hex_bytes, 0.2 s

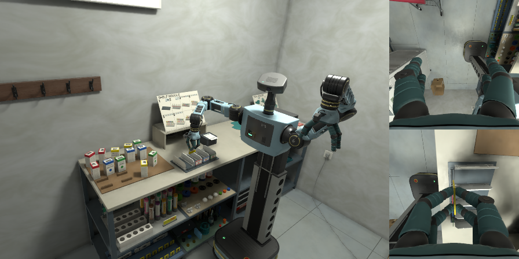R 35 787 1461, -3 100 4, -66 -5 75, 0, tips 19 -7 130, 19 8 130, -19 8 130, -19 -6 131. L 516 388 843, 0 100 0, -61 0 79, 112, tips 19 66 131, 19 -66 131, -19 -66 131, -19 66 131. Base. Camera 969, 3 40 91, 100 -6 0

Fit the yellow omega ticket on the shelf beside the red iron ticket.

8137F98A28007F881CFFF8008008008008008008008008008008008007F78007FD800800800000800800800800800800800800800800800800800800800
